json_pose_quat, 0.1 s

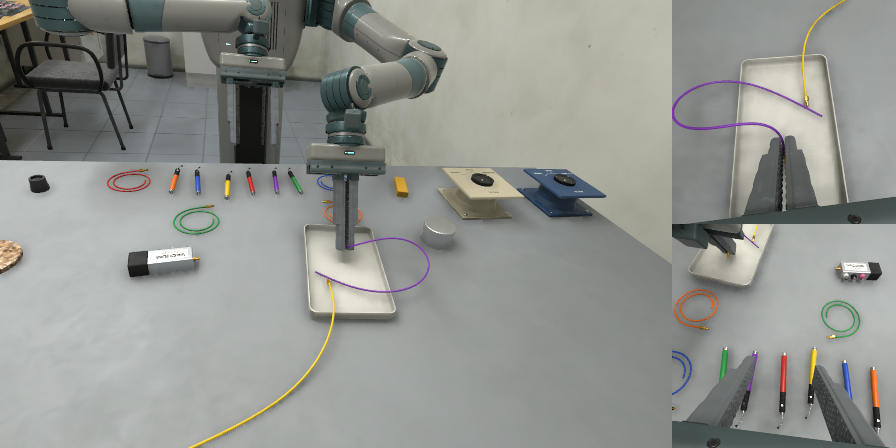R 601 5 102, 56 2 -83, 3 -100 0, 70. L 861 159 32, 54 1 -84, 2 -100 0, 5. Camera 1369 -4 427, -80 22 -56, 18 98 13
{"right": {"position": [0.601, 0.005, 0.102], "rotation": [0.006, -0.955, -0.013, -0.295], "gripper": 0.070}, "left": {"position": [0.861, 0.159, 0.032], "rotation": [0.002, -0.960, -0.011, -0.281], "gripper": 0.005}}

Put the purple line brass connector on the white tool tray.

{"right": {"rotation": [0.005, -0.956, -0.013, -0.295]}, "left": {"position": [0.858, 0.157, 0.025], "rotation": [0.001, -0.960, -0.011, -0.280], "gripper": 0.000}}
